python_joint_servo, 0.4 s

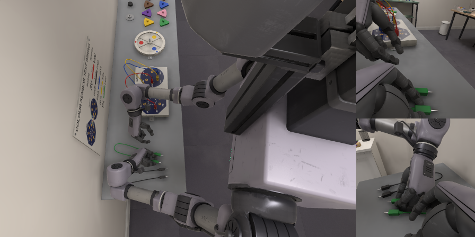R joints 14 1 62 -140 98 120, 359 -69 856, -61 7 -79, 30 94 -15, 11, tips 15 28 125, 22 65 125, 5 44 74, -11 40 66, -27 38 59. L joints 11 -4 58 -147 93 114, 313 26 813, -62 -2 -79, -22 96 15, 1, tips 15 -34 124, 21 -56 126, 5 -43 74, -11 -40 65, -27 -38 59. Torso joints 585. Base. Camera 214 196 1812, 3 -38 -92, -98 -21 6
right.servo_j([0.252, 0.023, 1.076, -2.443, 1.705, 2.096])
right.gripper.move(0.011)
right.move_thumb(0.015, 0.028, 0.125)
right.move_index(0.022, 0.065, 0.125)
right.move_middle(0.005, 0.044, 0.074)
right.move_ring(-0.011, 0.040, 0.066)
right.move_little(-0.027, 0.038, 0.059)
left.servo_j([0.185, -0.072, 1.019, -2.560, 1.630, 1.995])
left.gripper.move(0.001)
left.move_thumb(0.015, -0.034, 0.124)
left.move_index(0.021, -0.056, 0.126)
left.move_middle(0.005, -0.043, 0.074)
left.move_ring(-0.011, -0.040, 0.065)
left.move_little(-0.027, -0.038, 0.059)
torso.move(0.585)
base.move(0.000, 0.000, 0.000)

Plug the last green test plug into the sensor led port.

right.servo_j([0.250, 0.007, 1.075, -2.458, 1.700, 2.097])
left.servo_j([0.156, -0.035, 1.129, -2.526, 1.707, 2.025])
left.gripper.move(0.000)
left.move_thumb(0.016, -0.042, 0.122)
left.move_index(0.021, -0.049, 0.123)
left.move_middle(0.005, -0.043, 0.068)
left.move_ring(-0.011, -0.040, 0.061)
left.move_little(-0.027, -0.038, 0.055)
